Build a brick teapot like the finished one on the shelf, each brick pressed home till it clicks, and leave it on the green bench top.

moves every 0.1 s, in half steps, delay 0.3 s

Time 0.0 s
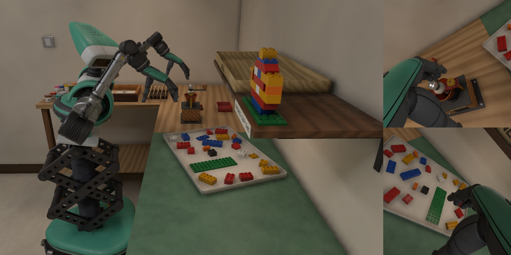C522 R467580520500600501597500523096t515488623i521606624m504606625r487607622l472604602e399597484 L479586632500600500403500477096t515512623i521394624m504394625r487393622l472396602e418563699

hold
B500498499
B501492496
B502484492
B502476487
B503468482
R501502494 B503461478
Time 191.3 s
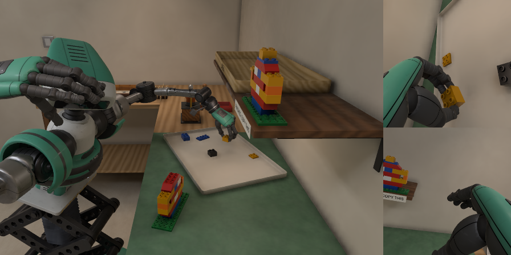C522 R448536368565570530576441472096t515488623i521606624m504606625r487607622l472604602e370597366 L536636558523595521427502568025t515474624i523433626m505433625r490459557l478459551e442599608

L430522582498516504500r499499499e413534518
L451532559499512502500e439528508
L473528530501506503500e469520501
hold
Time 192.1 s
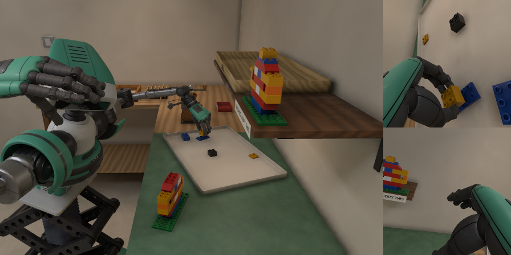C522 R448536368565570530576441472096t515488623i521606624m504606625r487607622l472604602e370597366 L513641583526595517440502580025t515474624i523433626m505433625r490457556l478458551e410611619

L496510500499506502500
L496512500
L498510499
L500508500
L500506500t502469488
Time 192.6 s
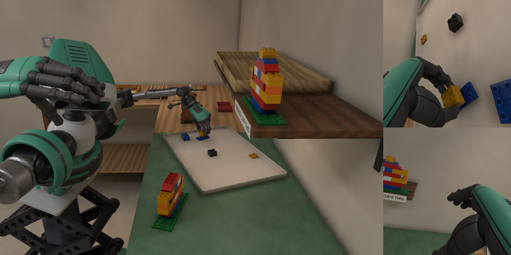C522 R448536368565570530576441472096t515488623i521606624m504606625r487607622l472604602e370597366 L513642583525596516441502581025t515474624i523433626m505433625r490457556l478458551e410611619

L500510500
L500516500
L500522500
L500526500
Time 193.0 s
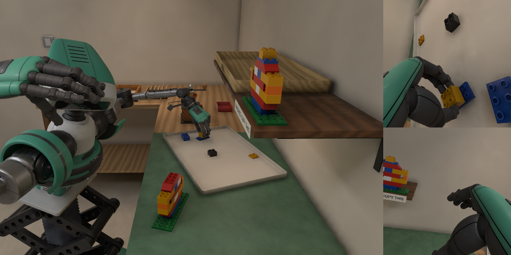C522 R448536368565570530576441472096t515488623i521606624m504606625r487607622l472604602e370597366 L512644583525596516442502581025t515474624i523433626m505433625r490457556l478458551e410611619

hold
hold
L501520503t505469489
hold
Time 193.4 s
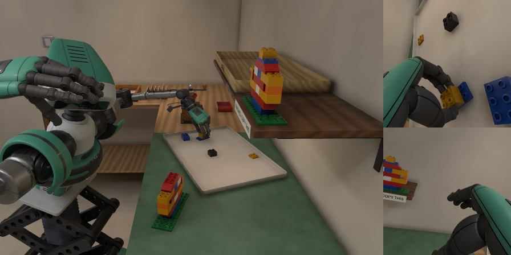C522 R447536368565570530576441472096t515488623i521606624m504606625r487607622l472604602e370597366 L512645583526595516441503581025t513474624i523434625m505434625r490457556l478458551e409611619

hold
L501510503t505467487i499518494m500516494
L501496503
L502472501t505466487
L501446494
L496438456500494500500
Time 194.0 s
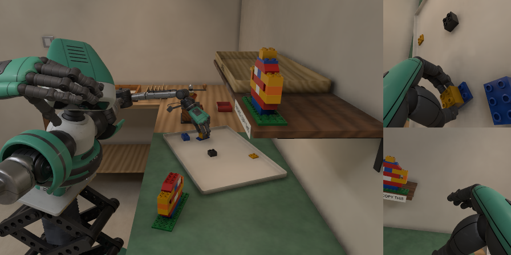C522 R447536367565570530576441472096t515488623i521606624m504606625r487607622l472604602e370597366 L512645583526595516441502581025t513474624i523434625m505434625r490457556l478458551e409611619

L492448415500488500500
L489460383502484501500
L485468368500482500500
L483474363501480498500
